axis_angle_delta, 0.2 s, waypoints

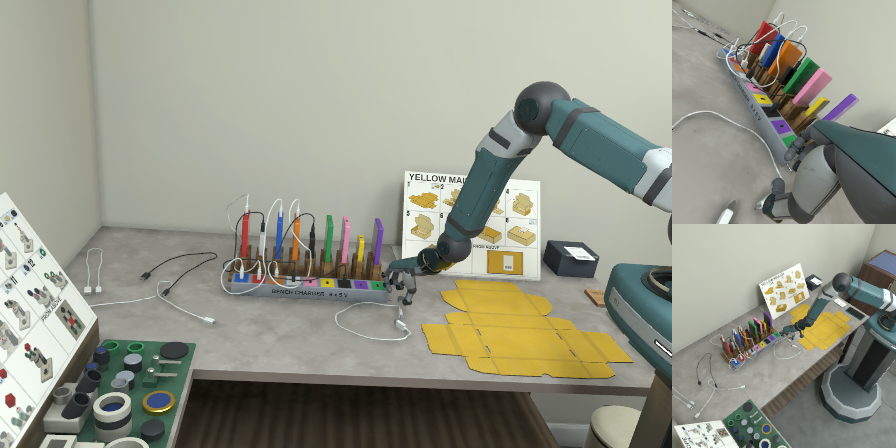R 413 -475 41, 12 -3 -99, 48 -87 9, 17, tips 17 24 106, 17 70 108, 6 43 74. Base. Camera 695 742 707, -9 -93 -37, -99 6 10

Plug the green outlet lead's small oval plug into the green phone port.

position: -0.1 0.8 -0.3; rotation: -0.54 0.38 0.75 8.6; thumb: 0.0 0.0 0.0; index: 0.0 0.0 0.0; middle: 0.0 0.0 -0.1
base: 0.0 0.0 0.0
